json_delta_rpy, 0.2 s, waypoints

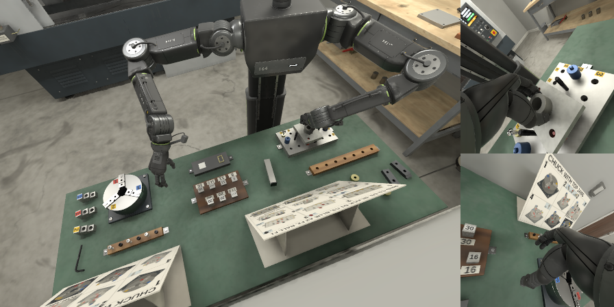R 463 -462 151, 0 0 -100, 94 -34 0, 65, tips 13 0 104, 20 78 105, 5 78 105, -8 34 56, -18 33 50. L 247 136 77, 0 0 -100, 100 -7 0, 32, tips 13 -17 104, 20 -61 105, 5 -61 105, -9 -36 47, -18 -35 42. Base. Camera 842 -196 815, -56 -4 -83, 6 99 -8

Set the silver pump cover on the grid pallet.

{"right": {"position": {"x": 0.5, "y": -0.5, "z": -0.5}, "rotation": {"roll": 0.1, "pitch": 0.0, "yaw": -0.4}, "thumb": {"thumb_x": 0.1, "thumb_y": -0.2, "thumb_z": 0.0}, "middle": {"middle_x": 0.0, "middle_y": 0.1, "middle_z": 0.0}, "ring": {"ring_x": -0.1, "ring_y": 0.8, "ring_z": -0.1}, "little": {"little_x": 0.3, "little_y": 0.0, "little_z": 0.1}}, "left": {"position": {"x": -0.3, "y": 0.3, "z": -8.9}, "rotation": {"roll": 0.0, "pitch": -0.1, "yaw": -0.1}, "grip": 0.21, "thumb": {"thumb_x": 2.3, "thumb_y": -29.1, "thumb_z": -10.1}, "index": {"index_x": -2.1, "index_y": 14.1, "index_z": -3.6}, "middle": {"middle_x": -0.8, "middle_y": 15.8, "middle_z": -6.4}, "ring": {"ring_x": 0.8, "ring_y": 0.7, "ring_z": 0.6}, "little": {"little_x": 0.3, "little_y": 0.0, "little_z": 0.0}}, "base": {"forward": -0.4, "left": 0.8, "turn_left": 0.1}}
